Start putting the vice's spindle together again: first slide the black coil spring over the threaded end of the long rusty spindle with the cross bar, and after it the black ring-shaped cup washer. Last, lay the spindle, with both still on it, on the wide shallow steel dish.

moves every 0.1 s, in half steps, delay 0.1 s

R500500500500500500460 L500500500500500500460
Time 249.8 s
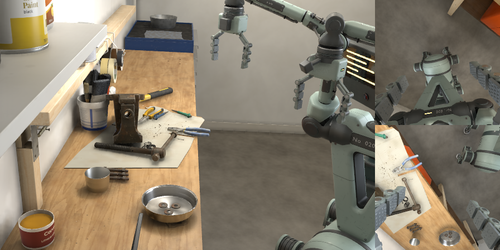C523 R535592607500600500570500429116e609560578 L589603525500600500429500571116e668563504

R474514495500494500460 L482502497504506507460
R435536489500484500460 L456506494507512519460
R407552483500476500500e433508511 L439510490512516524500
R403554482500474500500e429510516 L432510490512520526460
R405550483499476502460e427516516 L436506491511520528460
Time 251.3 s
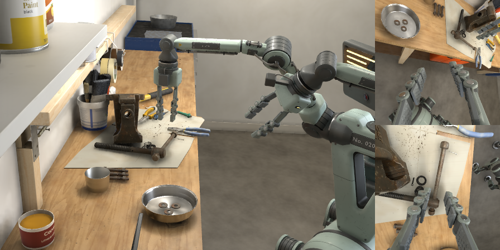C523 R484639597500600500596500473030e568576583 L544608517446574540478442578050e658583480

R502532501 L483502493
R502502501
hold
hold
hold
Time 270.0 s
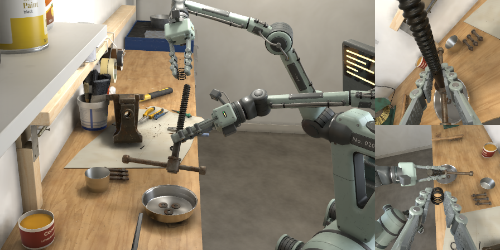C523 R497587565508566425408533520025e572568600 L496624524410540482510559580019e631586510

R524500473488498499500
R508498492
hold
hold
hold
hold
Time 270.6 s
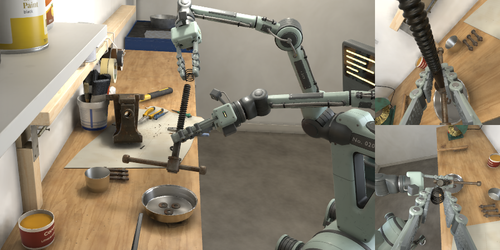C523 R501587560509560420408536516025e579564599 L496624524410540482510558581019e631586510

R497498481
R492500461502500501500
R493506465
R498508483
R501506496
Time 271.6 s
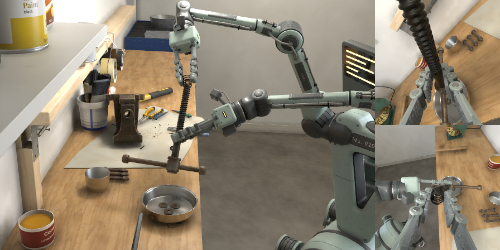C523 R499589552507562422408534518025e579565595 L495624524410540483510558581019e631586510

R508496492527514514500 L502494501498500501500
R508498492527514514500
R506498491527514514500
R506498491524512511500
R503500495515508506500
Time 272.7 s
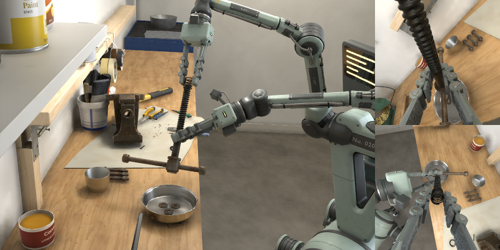C523 R501589549487582444409512539025e591564580 L495624524410540483510559580019e631586510

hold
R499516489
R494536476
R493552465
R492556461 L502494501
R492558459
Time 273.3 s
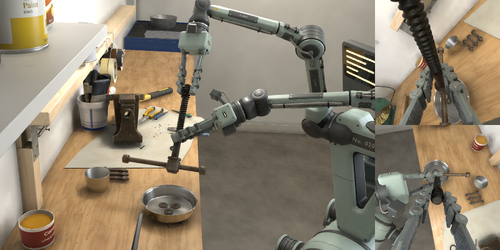C523 R499596544487582444409512539025e591566576 L495624524410540482510559580019e631586510

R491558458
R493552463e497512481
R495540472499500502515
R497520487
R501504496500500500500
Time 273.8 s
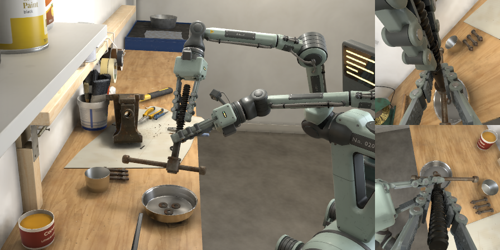C523 R497611534486582444409512539024e590569569 L495624524410540483510559580019e631586510

hold
hold
hold
hold
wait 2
R508462525500500500506
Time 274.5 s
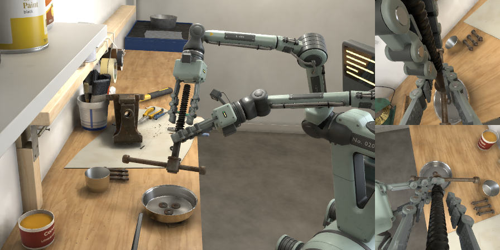C523 R497612533487582444409512539040e590570569 L495624524410540483510559580019e631586510

R513426551
R516412562
R515416558
R509428558502502499500
R502446563505506497500
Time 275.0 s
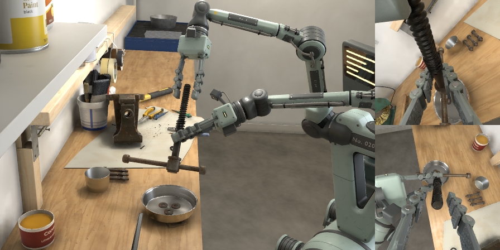C523 R499595545486582444409512539045e591566577 L496624524410540483510559580019e631586510

R484478566510512494500
R467510570515518490500
R456532571520524487500
R456540571520526487500
R461546568520524489500
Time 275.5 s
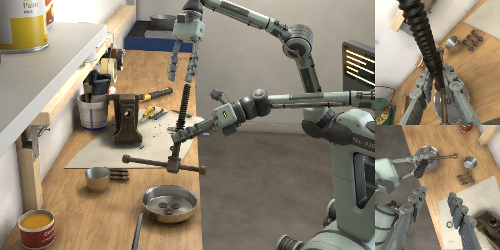C523 R493592563486589456416513553046e582567583 L495624524410540483510559580019e631586510

R462554564520522489500
R464564557518522488500e463522500
R468570551517520490500e468522496
R473578547517518492500
R476584541515518492500
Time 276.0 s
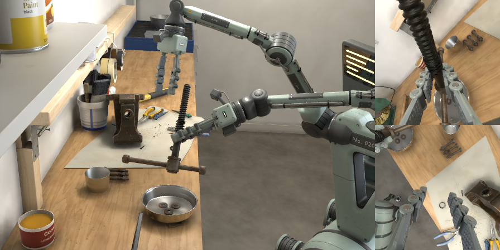C523 R483608580489596475431511571046e570574583 L495624524410540483510559580019e631586510

R479588540515518492500
R479590540515518492500
R479590538515518492500
R478590537515518492500
R477590539517518492500
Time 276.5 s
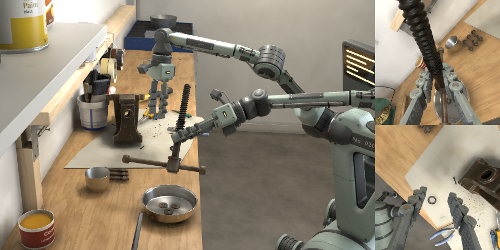C523 R476633591495599490445506583046e561583578 L496624524410540483510559580019e631586510

R480582536514516493500
R488550522507510496500
hold
hold
hold
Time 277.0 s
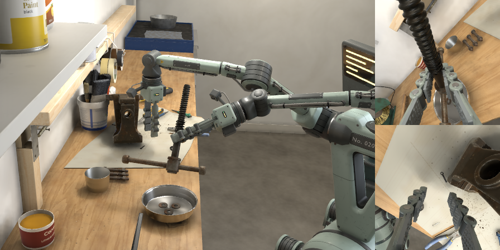C523 R471650598501600500455501589046e554593577 L495624524410540483510559580019e631586510

R542500499e536472474
R582500495e569454450
R600492492e581456445
R592494496e573466453
R556498499e544480475
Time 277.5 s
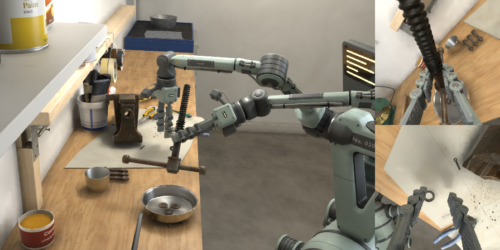C523 R486650597499600499455500589046e566585568 L496624524410540482510559580019e631586510

hold
hold
hold
R502536501500500500495
R501570502
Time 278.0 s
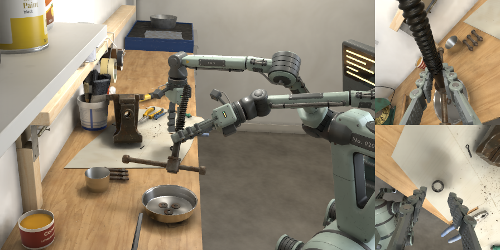C523 R492650597500600500455500589046e571583565 L495624524410540483510559580019e631586510

R499566502
R500542500
R504518499
R502504501
hold
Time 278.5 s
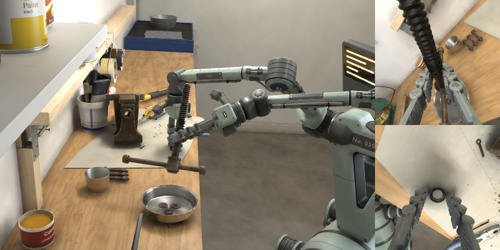C523 R492664597500600500455500589041e569587563 L496624524410540483510559580019e631586510

R502498501500500500486
R502498501
hold
hold
hold
hold
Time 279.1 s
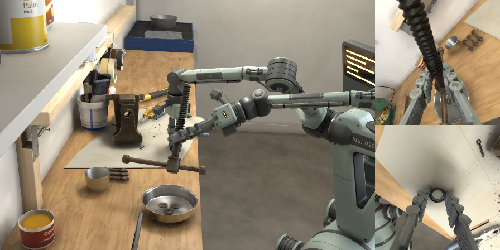C523 R492664597500600500455500589033e569587563 L495624524410540483510559580019e631586510

hold
R502498501500500500493
hold
R502498501500500500504
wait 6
R500454500
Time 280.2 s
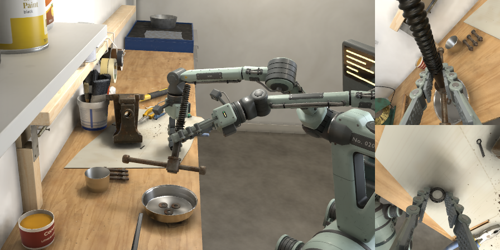C523 R492664597500600500455500589032e569587563 L495624524410540483510559580019e631586510

R501410498498500501500
R507394489489500503500
R509398482481500503500
R512402472472498505500e524450548
R513404468465498505500
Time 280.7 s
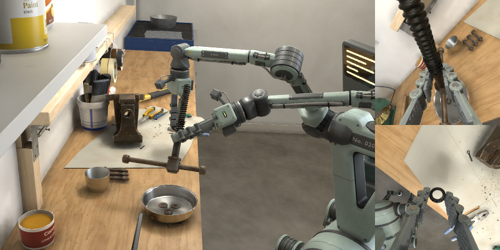C523 R493640594498599490455508589032e573580568 L495624524410540483510559580019e631586510

R515402467463500507500
R513404466464500505500
R514404464465498505500
R514406464465498507500
R514406464463500507500
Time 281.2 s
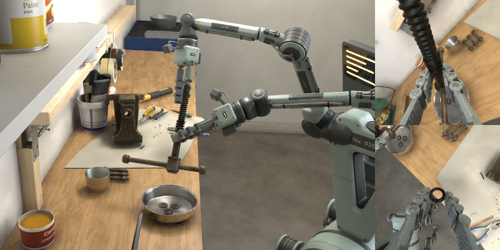C523 R497614584493590457452534581032e580568581 L495624524410540483510559580019e631586510

R516410463463500507500
R519422453463498507500e530476533
R523436444465498507500e535478524
R525450436465500505500
R527464431465500505500
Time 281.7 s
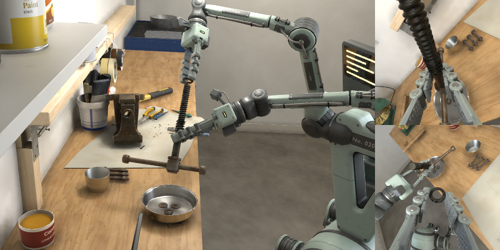C523 R501593571488570430449557565032e588562590 L495624524410540483510559580019e631586510

R525480432469500506500
R520492441476500506500e527498478
R511498466487498503500e511502482
hold
hold
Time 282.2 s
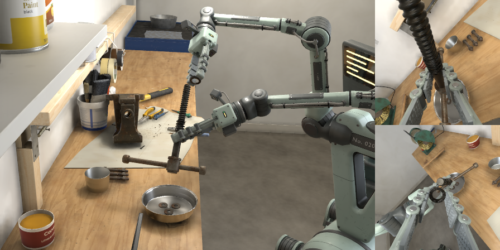C523 R506589557486553416446567551032e597560586 L495624524410540483510559580019e631586510

hold
hold
R502498501
R492498492
R474496474
R469500469
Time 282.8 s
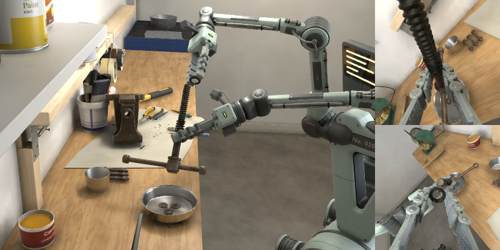C523 R505589556487553416446567551032e596560586 L496624524410540483510559580019e631586510

R483508479500502500500
R496508491
R503506495
R502502494
R502498492
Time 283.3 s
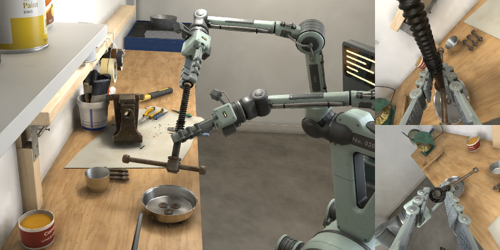C523 R501591551486553416447567552032e592562584 L496624524410540483510559580019e631586510

R502494492508500500500
R502492492521502499500
R502494492530504498500
R502496494532504496500
R502498494532502498500
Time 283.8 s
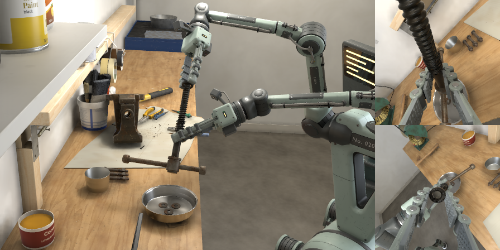C523 R500590549486565425449560562032e592564579 L496624524410540483510558581019e631586509

R502500492532502498500
R502500492523502498500
R501502496511502499500
R502504501
hold
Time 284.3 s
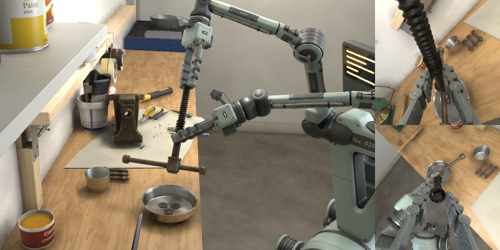C523 R500591547486581443451544575032e589567574 L496624524410540483510558581019e631586509

R502498501
hold
hold
R499520487
R496544470
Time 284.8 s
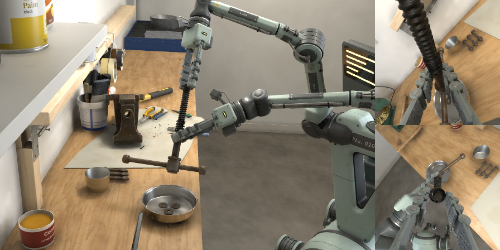C523 R500591547486581443451544575032e590567573 L495624524410540483510558581019e631586510

R491562458
R490566454
R492560459
R495548465500500500513
R496526482
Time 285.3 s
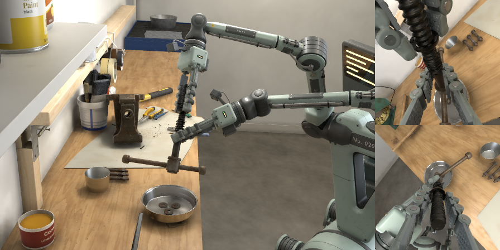C523 R498607537486581443451545575032e590572565 L495624524410540483510559580019e631586510

hold
hold
hold
hold
R502498501
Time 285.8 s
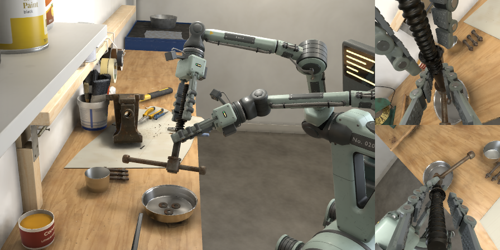C523 R497611534486581443451545575045e589573563 L496624524410540483510559580019e631586510

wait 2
R510462525e504482522
R515426552
R518408565499500502500
R517416560499500502489
R516432550498498501500
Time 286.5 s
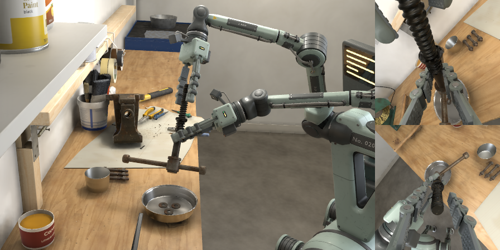C523 R499598543486581443451544575045e590569570 L496624525410539483510559580019e631586510

R516450540495494503500 L504492501501500502500
R516476525492488506500 L513488499513500499500
R516498510489486510500 L521484497526500495500
R516512502487484509500 L524482494533500494500
R516514502487482511500 L524480496533500494500
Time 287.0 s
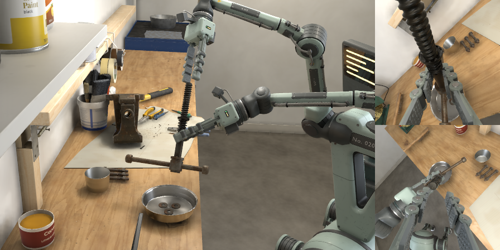C523 R503588552487577437444546569034e592564577 L498623524411544487512549586019e633586506

R515514506487484511500 L521482497533500494500
R515512504487484511500 L521480499533500494500
R516512502487484511500 L523482498533500494500
R515514504487484509500 L523480498533500494500
R516514502487484509500e504492522 L525484499533500494500
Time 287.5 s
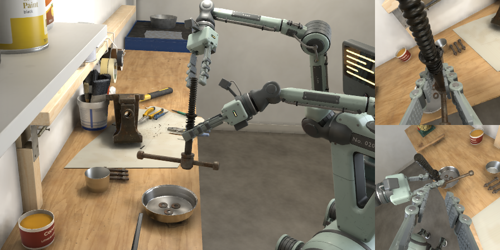C523 R507592553490567426429548552034e596562581 L504620523415553502514519597019e636590494

R516516500489482510500 L523482498535500495500
R519514499489482511500 L525478499535500495500
R517516498487484511500e498500501 L523476498533500494500
R518516496487484509500e492506490 L525480499533500494500
R517518492487484509500e491504494 L523484498533500492500
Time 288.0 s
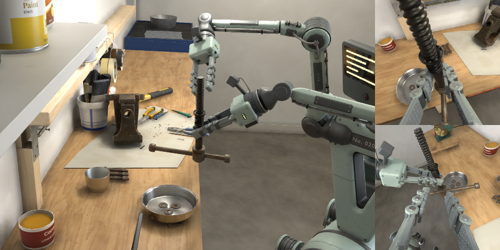C523 R511596553497556417418545534034e596561585 L510616522419556520514485598019e640595484

R517518490487484511500 L524484496533500492500
R519518493487484511500 L523482498535500495500
R519518493487482511500 L523482498535500495500
R519518491487482511500 L524484496533500492500
R517520492489484510500 L523484498533500492500
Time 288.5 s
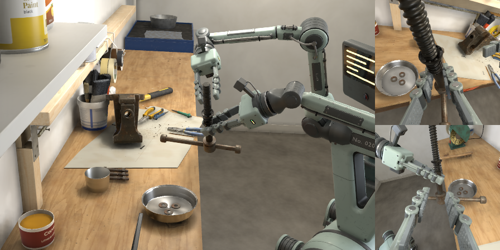C523 R515602550505545411409540515034e594561585 L516613521424552538512454588019e642602476

R519518493489484510500 L523484498533500492500
R518518486489484510500 L523484498533500492500
R516520477490488508500 L522484496533500494500
R514522462495492505500 L515488498519500497500
R512520454 L506494500506500500500
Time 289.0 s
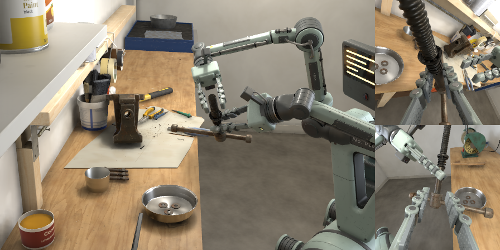C523 R520607546515536408405532497034e591561587 L522610520428544553507428569019e645609469

R508512469500500500500
R505502491
hold
hold
L502494499504500501500
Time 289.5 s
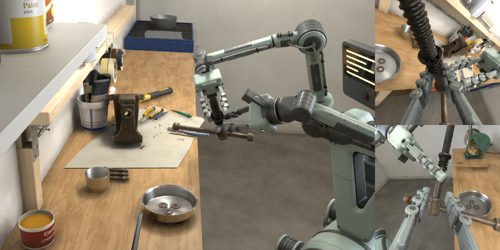C523 R522610540516535408405532496034e592562583 L522610520428543554507427568019e646609468

hold
R502506486500500500497
R505518458498500501500
R507522442e505518452 L502494501
R509518451e508520446
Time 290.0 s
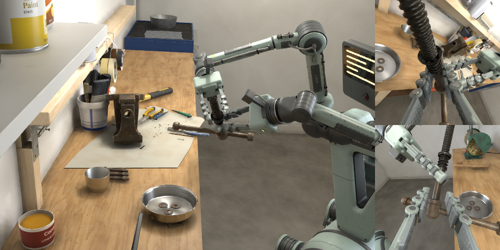C523 R522612535516535408405531496034e592563581 L522610520428543555507426567019e646610468

R508512469
R505504489
hold
hold
R502498501500500500469
hold
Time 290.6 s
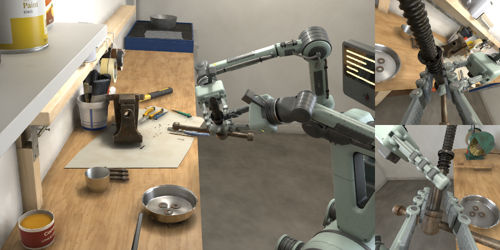C523 R523615528516535407405531496031e593566574 L522610520428543555507426567019e646610468

hold
hold
hold
hold
hold
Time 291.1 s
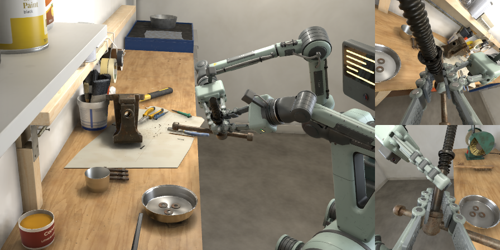C523 R523615528516535407405531496019e593566574 L522610520428543555507426567019e645610468

hold
R500498500 L504498501500500500523
hold
hold
L504496501
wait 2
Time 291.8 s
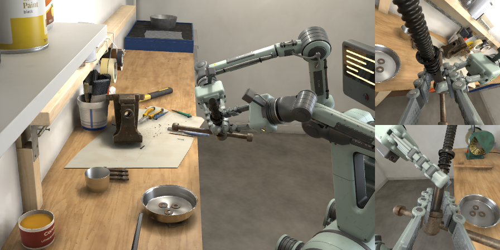C523 R523616528516535408405532496019e593566574 L522609520428543555507426567030e646609468

hold
hold
L518492488
L548474467e544488477
L574462456e565484466
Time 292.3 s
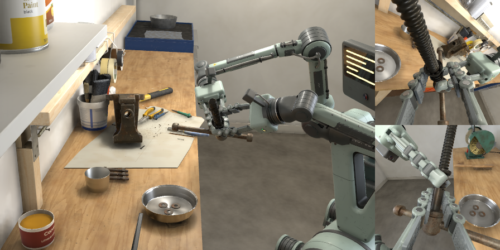C523 R523616528516535408405532496019e593566573 L524609519428543555507426567042e647609468

L585466461e574490462
R489504493506502500500 L589472470e578494465
R469524475517506498500 L593478477e581496468
R457538461526506497500 L596482480e583500470
R451542460528506497500 L598482483e583502475
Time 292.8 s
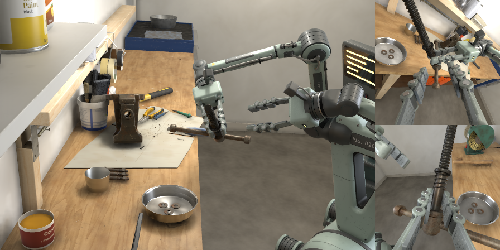C523 R520619525514542410405533500019e592568571 L546601510428542554507426567042e668607458

R450540462528506497500 L599482485e582506481
R452538462526506495500 L599480485e581508484
R452538462526506495500 L576486487e561508489
R450538462526504495500 L536494495e526504497
R450540464525504492500 Le502500501
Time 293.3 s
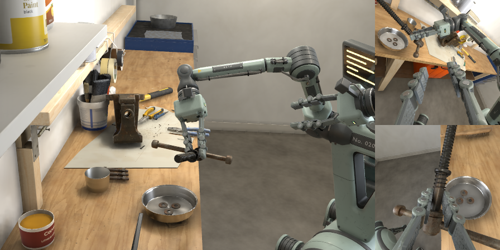C523 R506631514514565426408536514019e582579560 L571596505427542554507426567042e690608453

R450540464525504492500
R452534464524504494500
R454532465522504494500 L502498501
R462526471516504494500
R479512486507502498500
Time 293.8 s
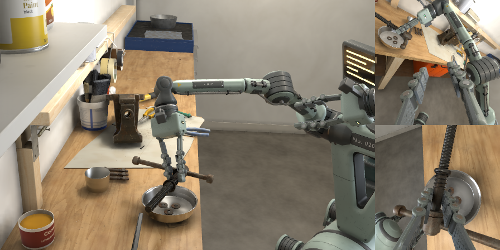C523 R493644503519582446412538527019e564598557 L572596505428543555507426567042e690608453

R494494498
hold
hold
R499494502499500502500
hold
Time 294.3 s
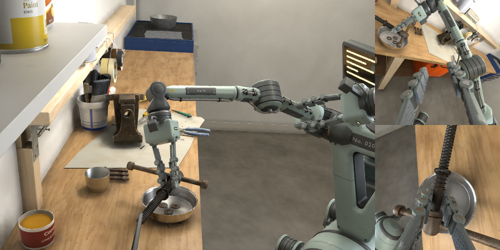C523 R490646501520583449412538529019e559603559 L572596505428543555507426567042e690608453

L504498501
hold
hold
R501510504499500498500
R502530507498500493500
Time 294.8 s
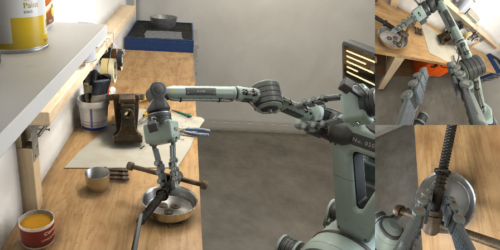C523 R490646501519584449412538529019e559603558 L572596505428543555507426567042e690608453

R502536507498500493500
R501526502497500495500
R504516501
R501510502
R501502502
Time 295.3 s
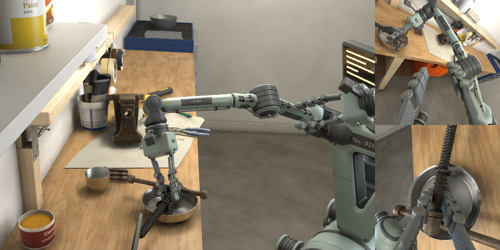C523 R491656501523582448414543529019e558606558 L572596505428543555507426567042e690608453

hold
hold
R499500502501500498513
hold
hold
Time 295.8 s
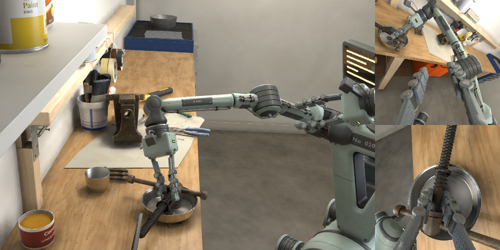C523 R491656501523582448414543528019e558606557 L572596505428543555507426567042e690608453

hold
hold
hold
R497484512
R489452532
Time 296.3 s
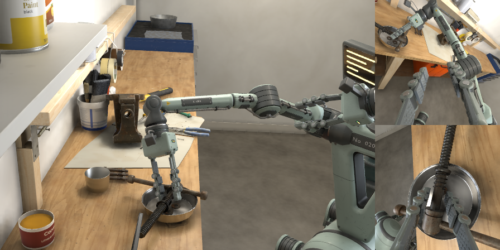C523 R491655502524582448414543529032e558607558 L572596505428543555507426567042e690608453

R496432546500500500528
R514430549
R535436547 L502500501
R550440545
R556442546
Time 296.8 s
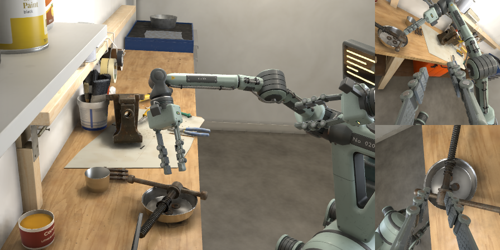C523 R494638514523582447414543529034e562596561 L572596505428543555507426567042e690608453

R557442549502498501500
R546456537
R523480516
hold
hold
